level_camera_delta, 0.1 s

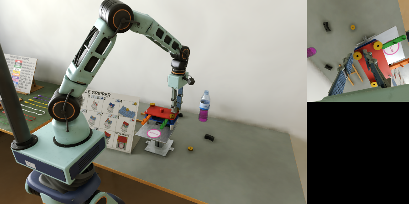R 120 507 921, 0 100 0, -59 0 -81, 35. Base. Camera 743, 0 46 89, 100 0 0

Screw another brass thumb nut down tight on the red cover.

R500500500500448500500 B500500500
